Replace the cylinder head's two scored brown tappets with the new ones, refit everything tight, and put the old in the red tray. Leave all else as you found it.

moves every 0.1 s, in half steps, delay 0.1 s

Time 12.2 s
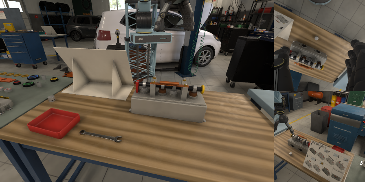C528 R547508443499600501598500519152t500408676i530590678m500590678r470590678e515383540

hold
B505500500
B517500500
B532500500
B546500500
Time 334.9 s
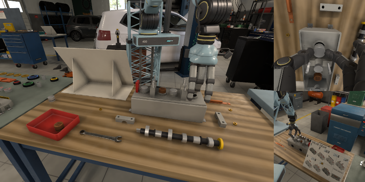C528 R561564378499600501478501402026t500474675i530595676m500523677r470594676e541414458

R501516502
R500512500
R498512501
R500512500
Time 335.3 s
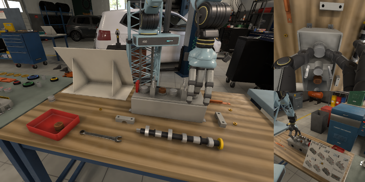C528 R561567378498600501478501402026t500474675i530595676m500523677r470594676e541415457

R500512500
hold
hold
hold
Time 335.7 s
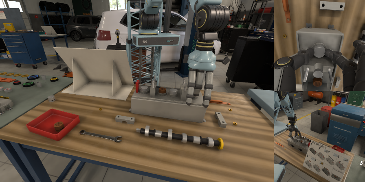C528 R561569378499600501478501402026t500474675i530595676m500524677r470594676e542416456

R500500500t500509497m500485495
Rt500499500m500499500
Rm500501500
hold
Rt500500499
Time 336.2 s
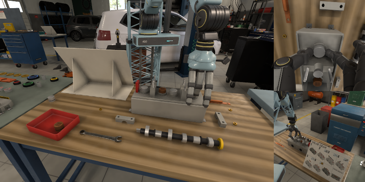C528 R561569378499600501478500402030t500472675i530595676m500525678r470594676e542416456

Rt500499500i500502499m500501500r500502499
R500492500t500495500i500505498m500505500r500506498
R500482500t500490501i500517491m500510500r500517491
R500472500i500520488m500508500r500520489
R498468501t500495500i500518488m500504500r500519488
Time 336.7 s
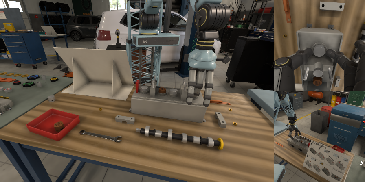C528 R561568378499600501479501402036t500470675i530599674m500529678r470598674e542416457

R498458501i500513490r500513490
R494448502i500509493r500508493e483474523
R487446503r500505495
R480452504
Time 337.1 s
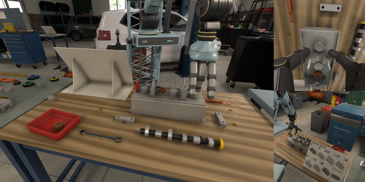C528 R561560378499600501478500402048t500463676i530620661m500534678r470620661e540411461

R475462505i500501499r500502499
R468470506
R460480508
R454488511
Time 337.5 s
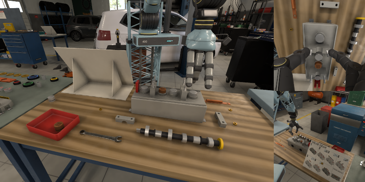C528 R556551379499600501478500402048t500463675i530624657m500534678r470625656e536406465

R447498512
R438506514
R426514516
R419520519
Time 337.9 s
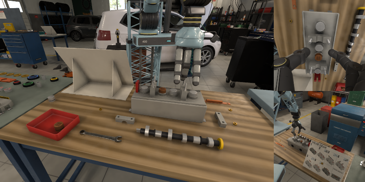C528 R545549382499600501478500402048t500463675i530624657m500534678r470624657e531404467

R426524516
R442528513
R464530507
R481528506
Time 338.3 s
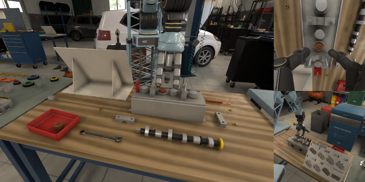C528 R532553385499600501479501402048t500463675i530624657m500534678r470624658e524404467

R494518502
R498506501
hold
hold
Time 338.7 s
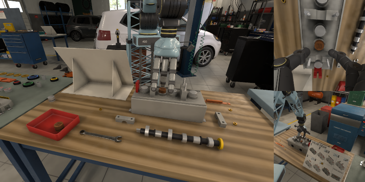C528 R528558386499600501478501402048t500463675i530624657m500534678r470624658e523405465

R500514500
R503528500
R503532500
R500526500
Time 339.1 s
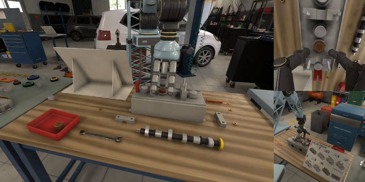C528 R528561386499600501478501402048t500463675i530624657m500534678r470624658e523407464

R498522501
R498522501
R500522500
R500520500
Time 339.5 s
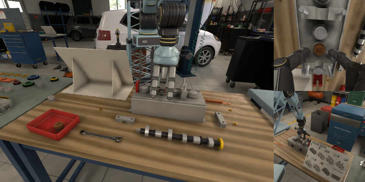C528 R528567386499600501478501402048t500463675i530624657m500534678r470624658e524409461

R500512500
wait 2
Rt500501500m500499500
Rt500505500m500495500
R500500500t500508500m500492500
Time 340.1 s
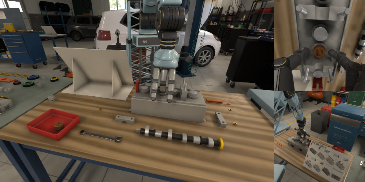C528 R528569386499600501478501402048t500463675i530624657m500534678r470624658e524411460

Rt500510500m500489500
Rt500502500m500497499
Rt500508498i500496504m500487496r500498502
Rt500516495i500493506m500476491r500495505
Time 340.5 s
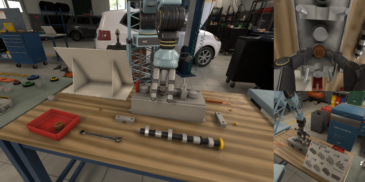C528 R528569386499600501478501402031t500471676i530624657m500526678r470624658e524411460

Rt500522492i500493506m500469487r500491507
R500498500i500492506r500492507
R500488500t500521492i500492506m500470487r500492506
R500478500i500492506r500492505
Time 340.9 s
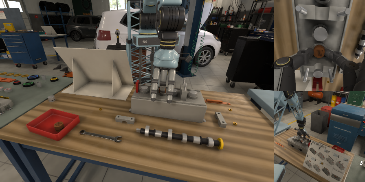C528 R528569386499600501478501402026t500473675i530617663m500523677r470616664e524411460

R500472500i500492505r500492505
R500472500i500492505r500492505
R500482500i500493504r500492505
Ri500493504r500493504
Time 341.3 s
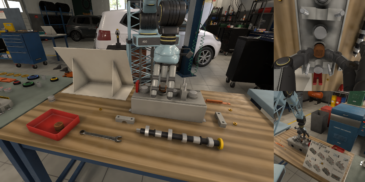C528 R529564386499600501478501402026t500473675i530607671m500523677r470606671e524408462

hold
Ri500495502r500497501
R500496500
R500478500i500497501r500497501
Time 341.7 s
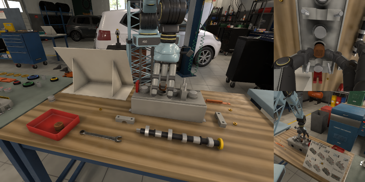C528 R529563386499600501478501402026t500473675i530600674m500523677r470599675e524408463

R500458500i500496501r500496501
R498434501
R498426501
R494436500
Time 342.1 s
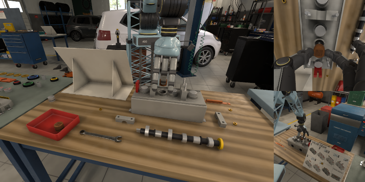C528 R528556386499600501478501402026t500473675i530594676m500523677r470595676e523404467

R490458498
R478476493
R467484492
R453492488500502500500
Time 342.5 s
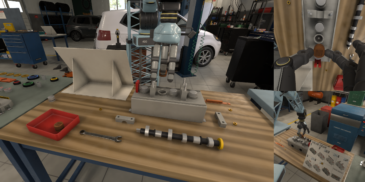C528 R526546385499600501478501402026t500473675i530594676m500523677r470594676e522400472

R442500484
R428510480
R415520478
R400528475500502500500
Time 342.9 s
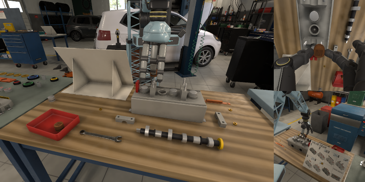C528 R515545382499600501478501403026t500473675i530594676m500523677r470594676e517401470

R389534472
R382536470498502501500
R380536468498502501500e436542468
R382536470
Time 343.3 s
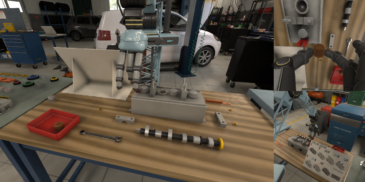C528 R493552376499600501477501403026t500473675i530594676m500523677r470594676e507408464

R382536470498502501500
R382536470498502501500
R383536468
R382538470498502501500
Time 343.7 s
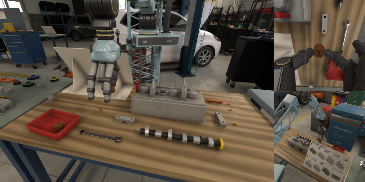C528 R469559370499600501475501403026t500473675i530594676m500523677r470594676e494418457

R382538470
R382536470497502500500
R382536470497502500500
R382538470498504501500
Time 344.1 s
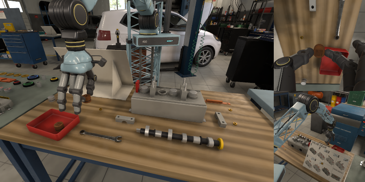C528 R445567364499600501474501403026t500473675i530594676m500523677r470594676e481432451

R383538468
R385536470
R389534472
R411526479498502501500
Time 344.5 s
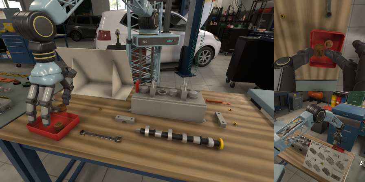C528 R421575357499600502473501404026t500473675i530594676m500523677r470594676e468450447

R442518484
R472508492
R492502497
hold
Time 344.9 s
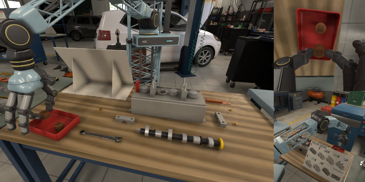C528 R407579354499600502472501404026t500473675i530594676m500523677r470594676e461463445

hold
hold
hold
R502508509500504500500
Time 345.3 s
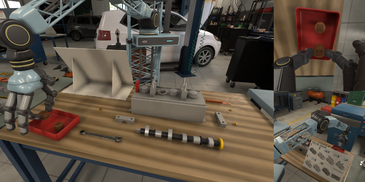C528 R407579354499600501472501404026t500473675i530594676m500523677r470594676e461463445

R503516516500508500500
R503526513
R502530506
R501534502
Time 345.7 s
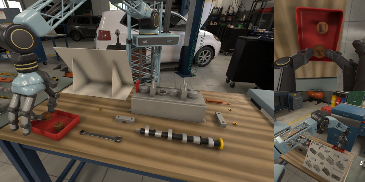C528 R407582356498600501469500405026t500473675i530594676m500523677r470594676e461462445

R500532500
R500526500
R503522500
R502512499
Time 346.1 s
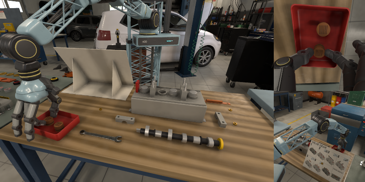C528 R407589356499600501469501405026t500473675i530594676m500523677r470594676e461466444

hold
hold
Rt500516495m500477492
Rt500505499m500492498
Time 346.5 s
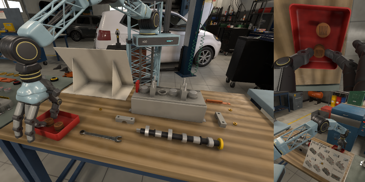C528 R407590356499600501469501405026t500473675i530594676m500523677r470594676e461467444

Rt500499500m500499500
Rm500500499
Rt500499500
R500498500t500499500m500500499
R500486500t500497500i500504498m500503500r500504498
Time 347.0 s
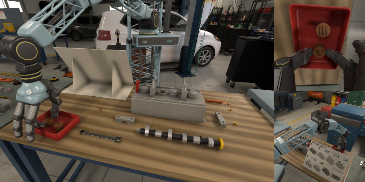C528 R407590356499600501469501405031t500471675i530594676m500525677r470594676e461467444

R500470500t500492500i500512494m500508501r500512494
R501456502t500492500i500516491m500509501r500516491
R500454503i500520488m500506501r500520488
R497460505t500498500r500517489
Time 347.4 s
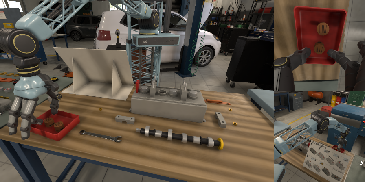C528 R408584356498600501469500405045t500465675i530607669m500533678r470607669e461464445

R493470511500498500500i500509494r500513491
R489478520500494500500i500508494
R482484531500490500500i500507495r500503497
R474490546500484500500
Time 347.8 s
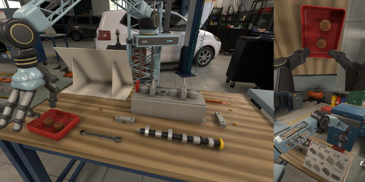C528 R406578359498600501471500404047t500463675i530621660m500534678r470624658e461458447

R467496563500480500500r500501498
R456498580500476500500r500503497
R447502595500472500500r500503497e452458557
R441504603502468499500r500503497
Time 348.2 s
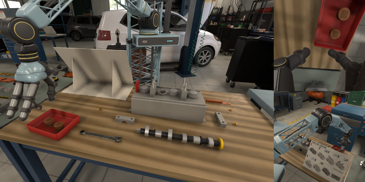C528 R398577373498600500486500401047t500463675i530625657m500534678r470620661e456450454

R441506606500466500500
R444506601500468500500r500503497
R450504593500472500500r500503497
R461502571503478500500r500506495
